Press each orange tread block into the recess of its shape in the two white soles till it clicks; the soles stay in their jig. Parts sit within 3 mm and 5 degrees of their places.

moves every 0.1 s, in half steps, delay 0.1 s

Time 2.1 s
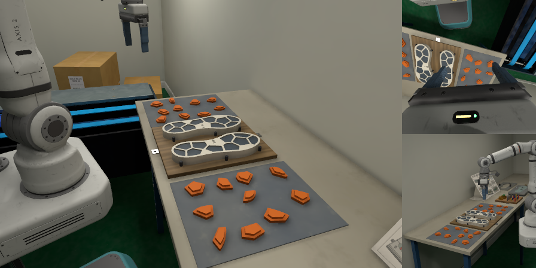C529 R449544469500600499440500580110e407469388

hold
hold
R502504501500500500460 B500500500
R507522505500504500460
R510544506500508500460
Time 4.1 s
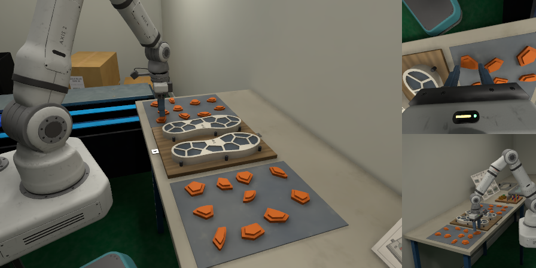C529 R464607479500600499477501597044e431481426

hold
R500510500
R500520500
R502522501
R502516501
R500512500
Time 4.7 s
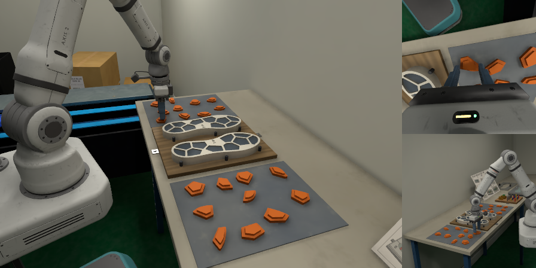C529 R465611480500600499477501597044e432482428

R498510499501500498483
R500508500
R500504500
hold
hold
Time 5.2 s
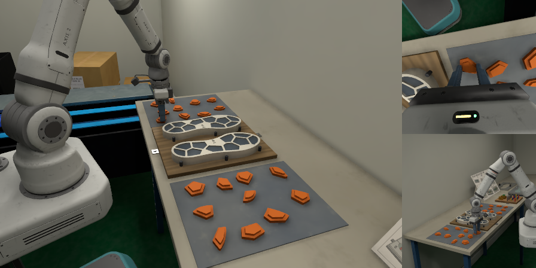C529 R465613480501600500477501597033e433483429

hold
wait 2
R503484499
R509466495500504500500
R525452486502520501500
R544446477502540501500
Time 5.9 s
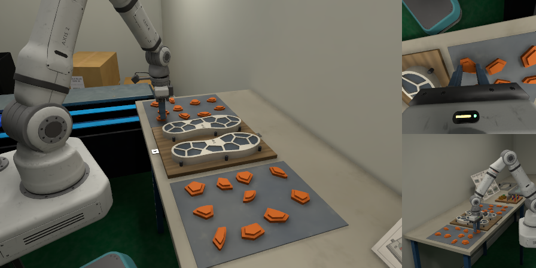C529 R466608479501600500480500598031e431480425

R572450464502566501500
R595460452502584501500
R606476445503592499500
R608486444504594500500
R608496446504594500500
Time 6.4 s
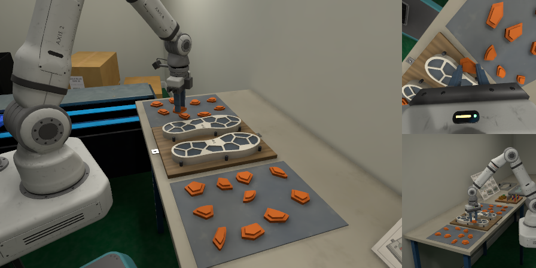C529 R489598467501600502549498587031e438479416

R608504446506592500500
R594510454507582499500
R578512460507568499500
R554512472504548500500
R535512484502530501500
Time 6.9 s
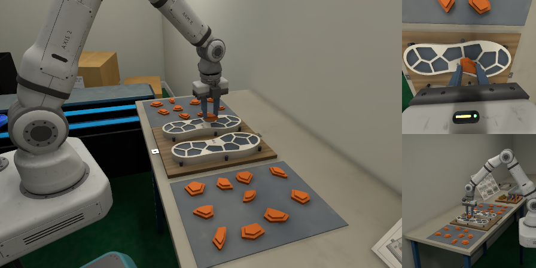C529 R514599454503600507595495530031e450483413

R516508493
R503502497501504498500
hold
hold
hold
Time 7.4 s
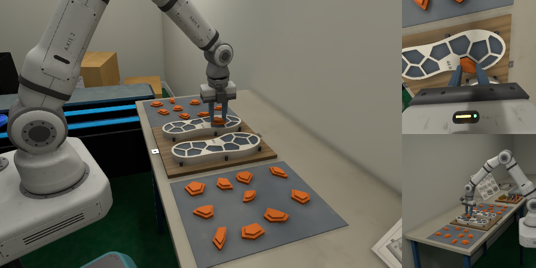C529 R517601453505600507598494521032e451484413

hold
R501508503
R502514505499500502500
R501514503
R500508500
R498504495
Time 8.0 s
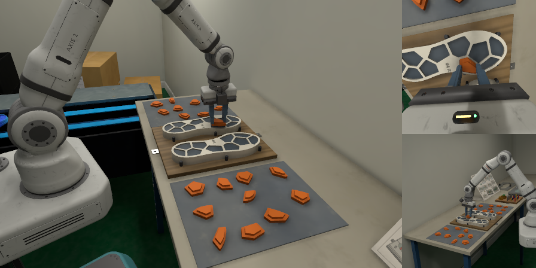C529 R517603454504600507598495521033e453485414

R497504492
R497504497495498502500
R498504499489498506500
R501514503489500506500
R501522503492500503500
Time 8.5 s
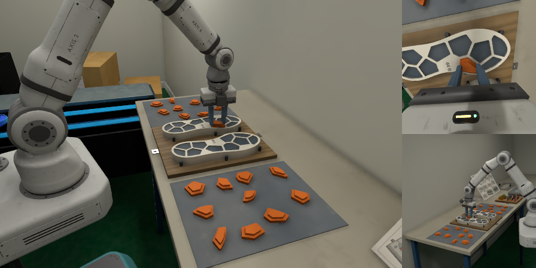C529 R517604453501600502598499522033e455487416

R501530503
R501538503499500502500
R501538503
R501536503
R501522503
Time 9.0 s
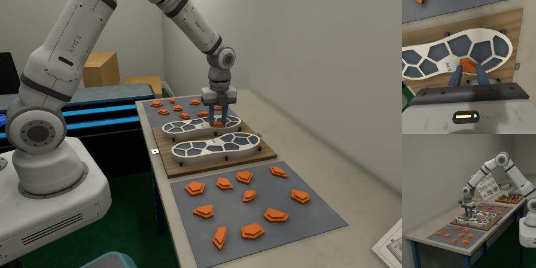C529 R517605453500600499598500522033e456488417

R501508503
R501500503
R501494503
R501492503
hold
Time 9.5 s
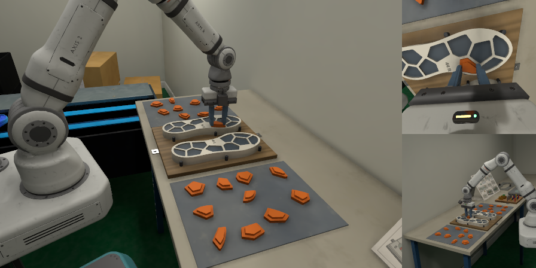C529 R517605453500600499598501521033e455487416

hold
hold
R498502499
R498504499500500500510
R500504500500500500506
R500500500
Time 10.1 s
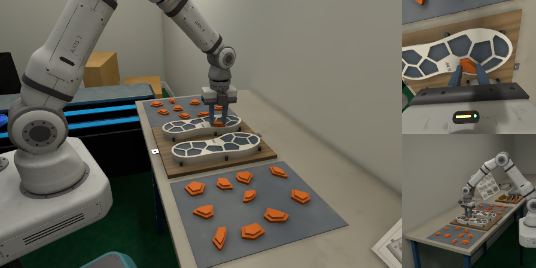C529 R517605453500600499598500522037e455487416

hold
hold
hold
R500498500
R496488505
R490478515
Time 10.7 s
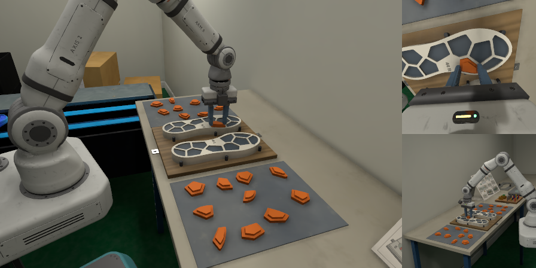C529 R517604453500600499598501521039e454487416

R477478532500504500500
R463482550500506500500
R449490568500510500500
R442498580500512500500
R439506583500514500500
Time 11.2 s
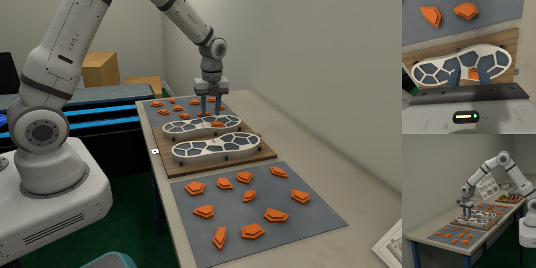C529 R507600466500600499599500516039e448486422

R439510583502514501500
R439512583502514501500
R440514586502514501500
R440518586500514500500
R439522581500512500500
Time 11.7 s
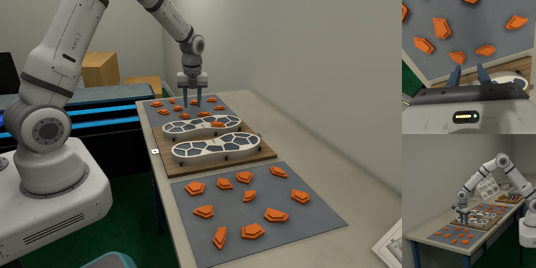C529 R491603489500600499600500502039e443489434

R448520570502510501500
R458518556502510501500
R471516540502508501500
R481512527500504500500
R491508512
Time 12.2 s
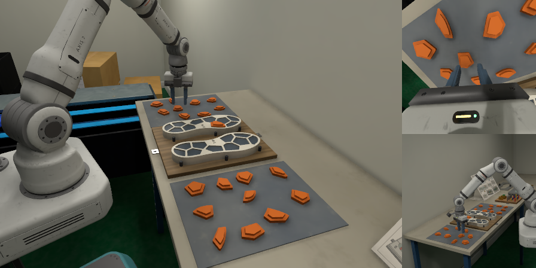C529 R479608505500600500600500493039e440494443

hold
R500498500502500501500
R500498500
hold
R500502500
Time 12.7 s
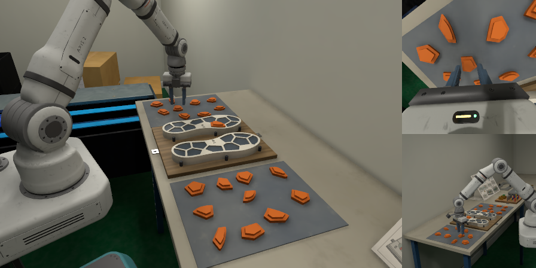C529 R479609506500600500600500493039e440494443

R501508498
R501516498
R501518498
R501514498500500500483
R500508500
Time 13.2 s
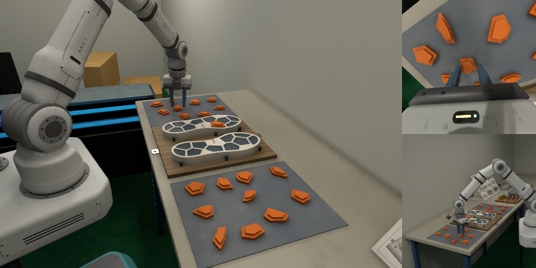C529 R479612506500600500600500493039e441495444

R500504500
hold
hold
hold
hold
